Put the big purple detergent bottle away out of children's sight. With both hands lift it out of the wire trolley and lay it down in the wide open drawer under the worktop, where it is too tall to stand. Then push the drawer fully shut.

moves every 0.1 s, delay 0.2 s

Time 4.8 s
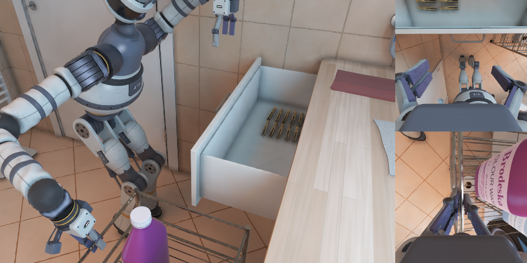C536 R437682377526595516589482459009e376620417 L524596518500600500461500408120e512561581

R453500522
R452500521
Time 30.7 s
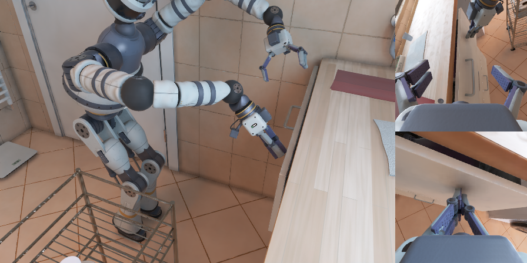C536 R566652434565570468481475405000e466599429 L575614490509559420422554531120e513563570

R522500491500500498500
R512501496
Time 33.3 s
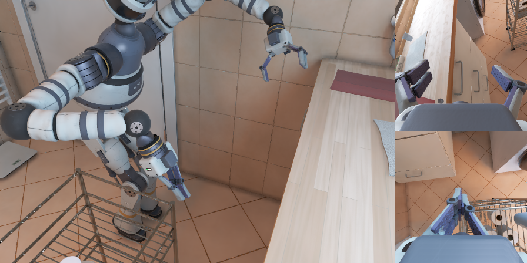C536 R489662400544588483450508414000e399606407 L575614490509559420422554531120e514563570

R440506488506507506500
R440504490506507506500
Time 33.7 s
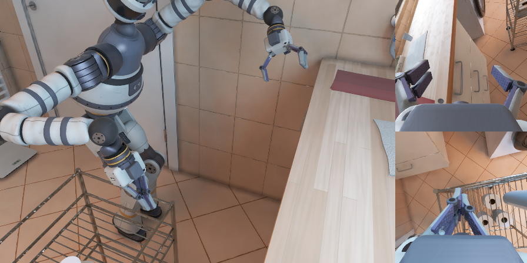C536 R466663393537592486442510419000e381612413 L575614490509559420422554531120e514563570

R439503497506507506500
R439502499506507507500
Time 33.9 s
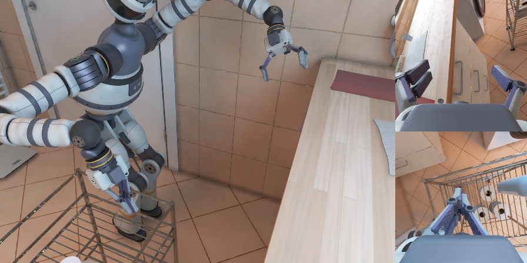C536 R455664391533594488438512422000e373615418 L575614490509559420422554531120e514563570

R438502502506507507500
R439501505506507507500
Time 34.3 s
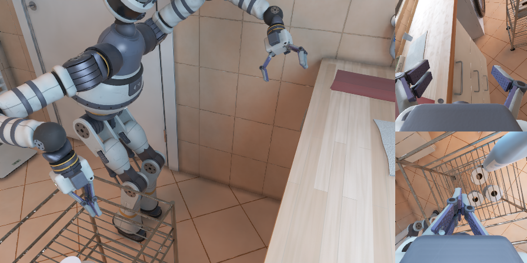C536 R431665390525596492430512430000e361619428 L575614490509559420422554531120e514563570

R439500510506507507500
R440501512506507507500
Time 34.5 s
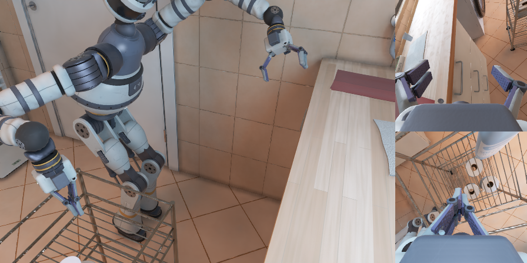C536 R420664391521597494426512434000e356619434 L575614490509559420422554531120e514563570

R440503512506508508500e484497529
R440505513506509509500e487495526
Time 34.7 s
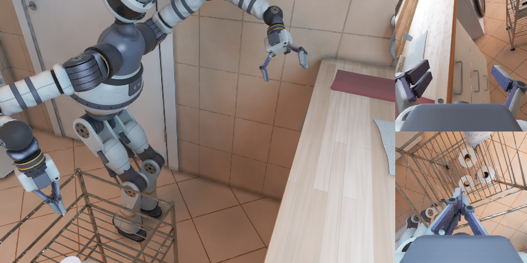C536 R408664392517598496422511438000e352619440 L575614490509559420422554531120e514563570

R441509513506511510500e489494524
R443514513507512511500e491492520
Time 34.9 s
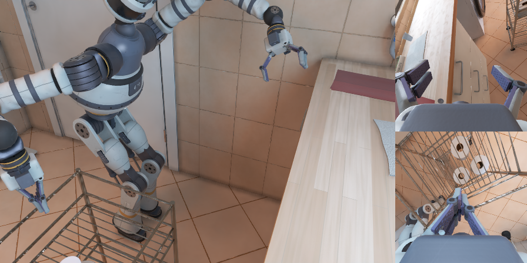C536 R396665394512599498418509443000e348618446 L575614490509559420422554531120e514563570

R450521513507513512500e493483514
R460526512506513512500e496483507
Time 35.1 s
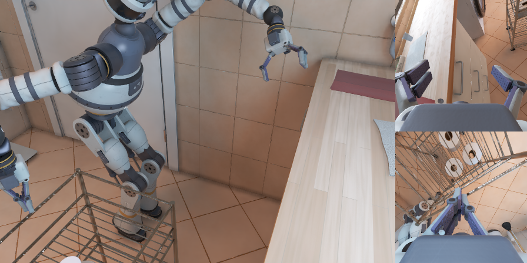C536 R385667396506600501414506450000e346617451 L575614490509559420422554531120e513563570

R474533511504510510500e498493504
R487535509e500505502
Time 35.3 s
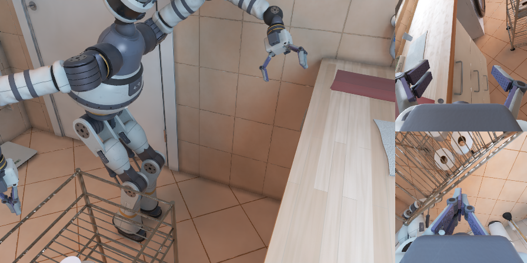C536 R376671398499600505410501457000e345615454 L575614490509559420422554531120e514563570

R497525506501502502500
hold
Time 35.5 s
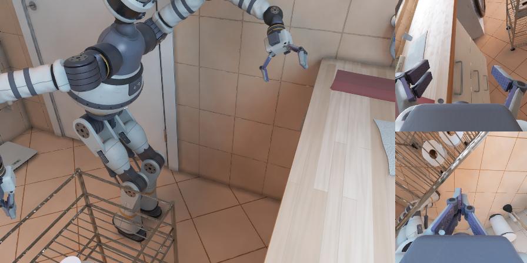C536 R371678400493599508407496463000e344613455 L575614490509559420422554531120e514563570

hold
R500499500
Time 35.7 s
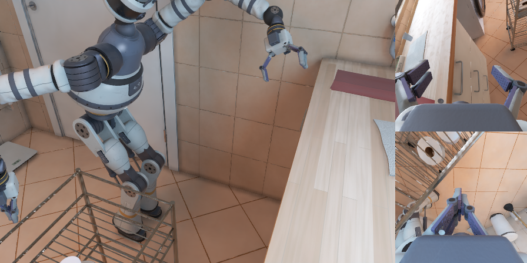C536 R370682401492599508407496464000e344615455 L575614490509559420422554531120e513563570

hold
R503500498
R509499494500499500500
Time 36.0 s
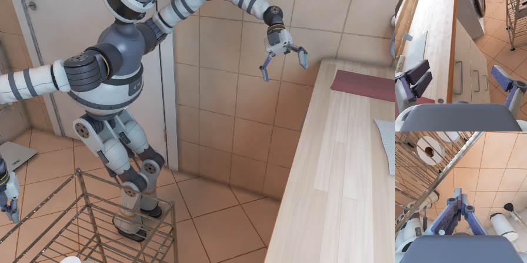C536 R371682401492599508407496464000e344615455 L575614490509559420422554531120e513563570

R515499491
R518499491
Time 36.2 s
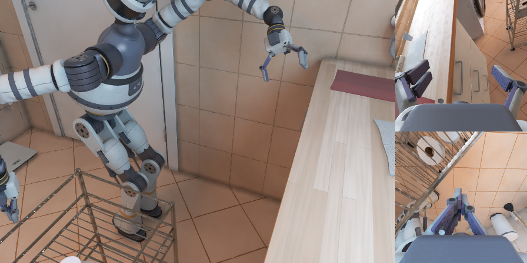C536 R371682401492599508407496464000e344615455 L575614490509559420422554531120e513563570

R523500490e509504480
R532500486e513504473
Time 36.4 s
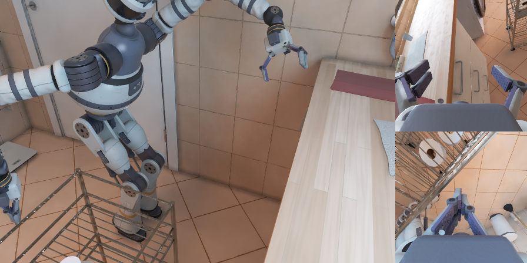C536 R374682399492599508407496463000e345614452 L575614490509559420422554531120e513563570

R543501481e518506466
R548500479
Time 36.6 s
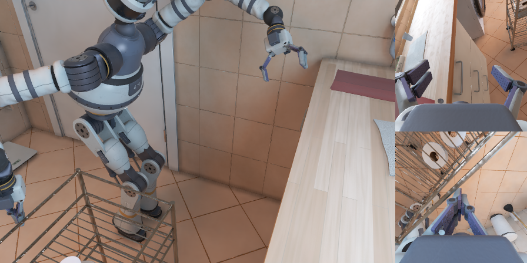C536 R377682398491599509407495464000e346615449 L575614490509559420422554531120e513563570

R548500479
R548500480
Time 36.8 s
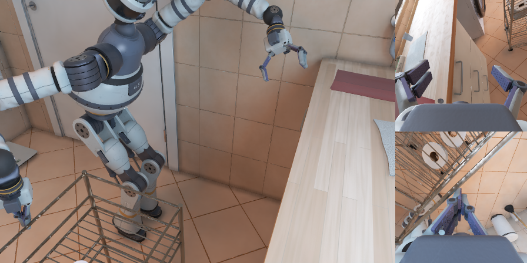C536 R385682394492599509407495464000e350616443 L575614491509559420422554531120e513563570

R548500480
R547500479
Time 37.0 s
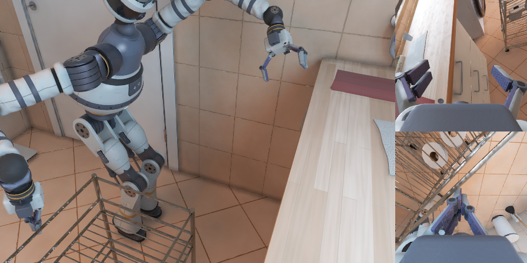C536 R393682390491599509407495464000e354616436 L575614490509559420422554531120e513563570

R546500480
R545500480
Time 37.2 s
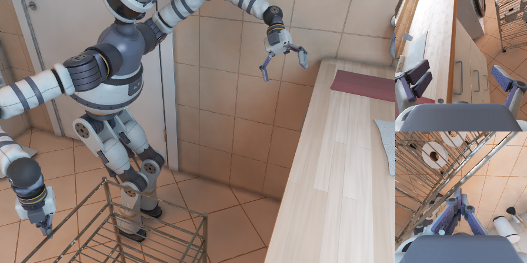C536 R402682387491599509407495464000e360615429 L575614490509559420422554531120e513563570

R542500482
R536499484
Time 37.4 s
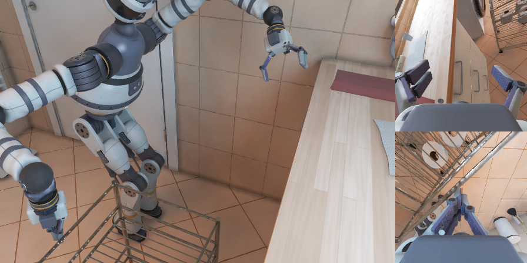C536 R411682383491599509407495464000e367614422 L575614490509559420422554531120e513563570

R529499488
R523499490
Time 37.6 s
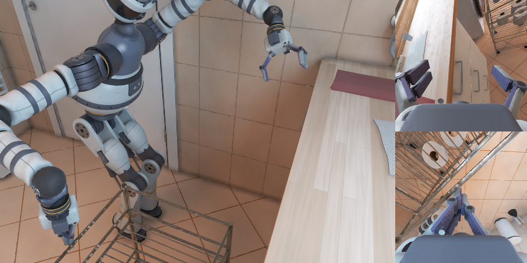C536 R419682379491599509407495464000e373613417 L575614490509559420422554531120e513563570

R516499493
R509500497
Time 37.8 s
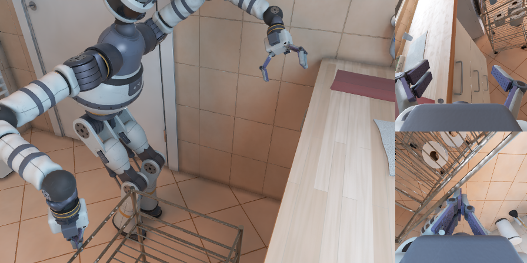C536 R425682377492599509407495464000e379612414 L575614490509559420422554531120e513563570

R502500499
hold
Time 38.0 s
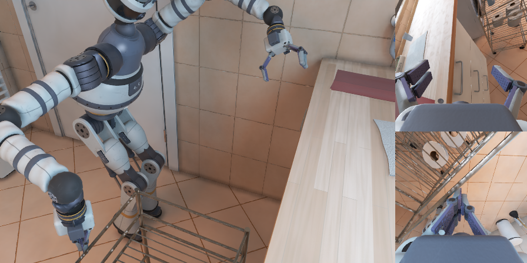C536 R429682376492599509407496463000e382611412 L575614490509559420422554531120e513563570

hold
R488491505
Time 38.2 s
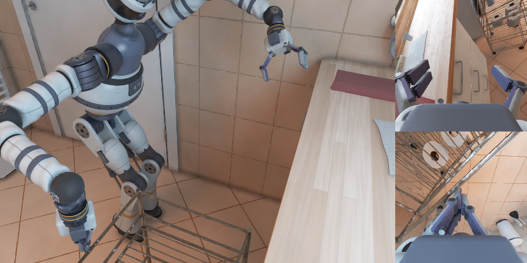C536 R429682375492599509407496463000e383611412 L575614490509559420422554531120e513563570

R476480511500500500540
R467469514500500500540
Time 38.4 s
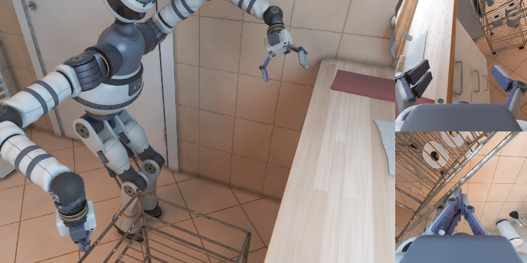C536 R429682375492599508407496463000e382611412 L575614490509559420422554531120e513563570

R468463514501500500540
R473462512501500501540
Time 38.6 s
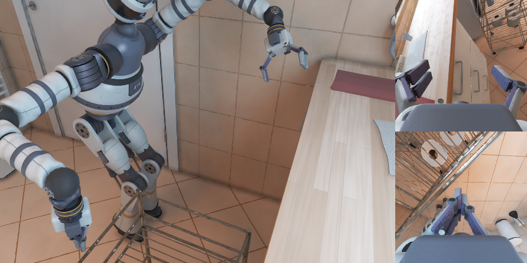C536 R425679377492599508407496463000e378612415 L575614490509559420422554531120e513563570

R479465510501500501540e486507512
R487478506501500501540e494505505
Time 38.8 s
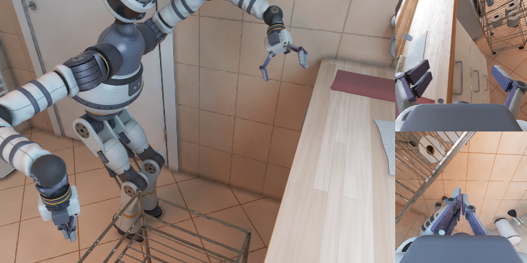C536 R419672380493599508407496463009e371613419 L575614490509559420422554531120e514563570

R494491502501500501540
R499499500501500501540
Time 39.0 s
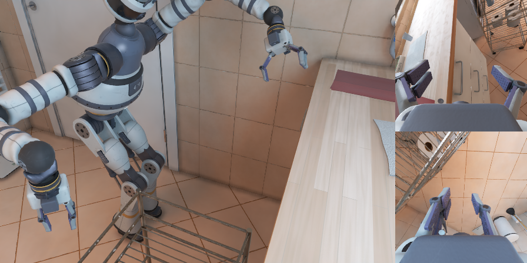C536 R415664382493599508407496463049e368614421 L575614490509559420422554531120e513563570

R500500500501500501537
hold
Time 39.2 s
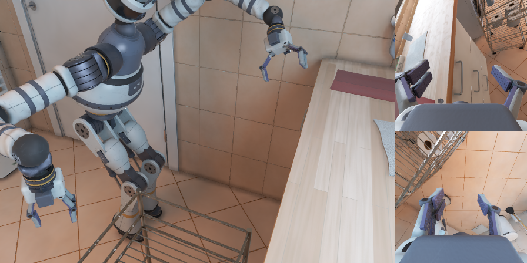C536 R413662382492599508407496463084e367615422 L575614490509559420422554531120e513563570

R500500500500500500500
hold
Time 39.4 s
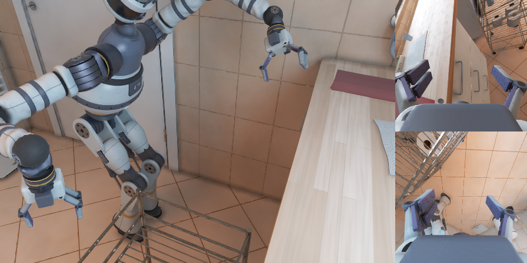C536 R413662382492599509407496463110e368615422 L575614490509559420422554531120e513563570

hold
hold
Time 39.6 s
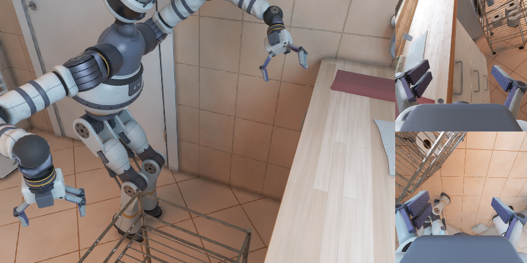C536 R413662382492599509407496463120e368615422 L575614490509559420422554531120e513563570

hold
hold
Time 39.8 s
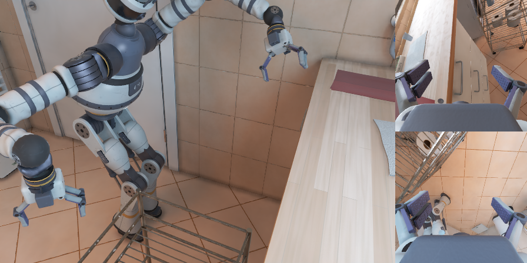C536 R413662382492599509407496463120e368615422 L575614490509559420422554531120e513563570

hold
hold
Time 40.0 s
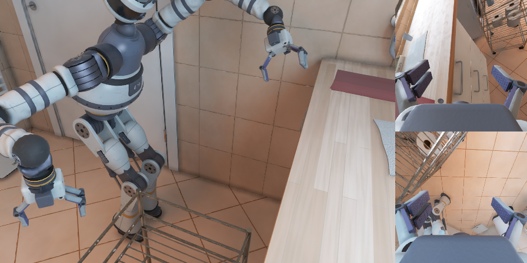C536 R413662382492599509407496463120e368615422 L575614490509559420422554531120e513563570

hold
hold
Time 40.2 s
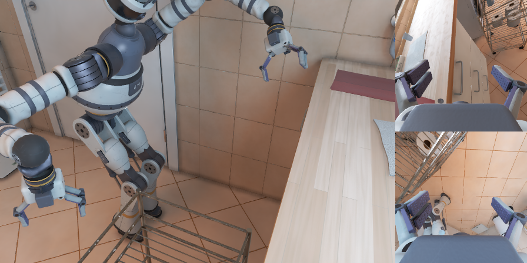C536 R413662382492599509407496463120e368615422 L575614490509559420422554531120e513563570

done
